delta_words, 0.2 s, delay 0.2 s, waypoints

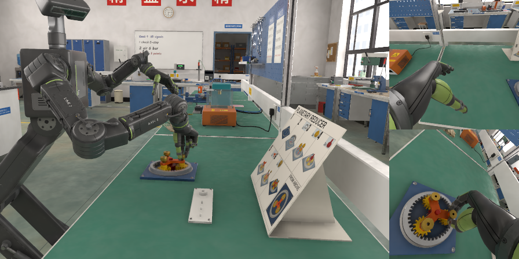R -41 332 1157, 0 100 0, 33 0 94, 19, tips 14 30 124, 24 64 125, 7 64 125, -10 40 63, -21 39 57. L -141 145 1599, 18 84 -52, -95 1 -32, 96, tips 15 12 123, 21 -106 124, 4 -106 125, -13 -107 122, -28 -104 102. Base. Camera 399, 0 20 98, 100 -2 0

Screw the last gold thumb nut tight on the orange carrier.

R right 1 up 1 away 1 cw 52 close 16t503518495i499491498m499489496r500500495l501501497 L right 1 down 1 away 1 tipnear 1 B500501500
